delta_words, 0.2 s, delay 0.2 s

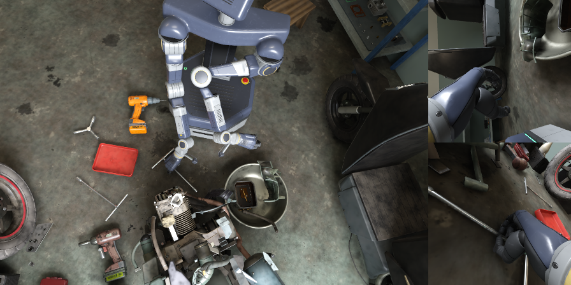R -60 1646 472, 0 100 0, -69 0 -72, 0, tips 18 35 105, 19 56 107, 6 43 69, -9 40 61, -21 40 55. L 355 1368 574, 42 69 59, -86 9 51, 60, tips 15 -10 124, 24 -85 125, 6 -84 126, -10 -40 66, -21 -39 59. Base. Camera 1641, 10 92 37, 99 -11 0

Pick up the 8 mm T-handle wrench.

R up 5 away 1 tipaway 0t501511495i502489495m500500496r499501497l500501497 L right 0 open 1t500500500i500500500m500500500r500500500l500500500
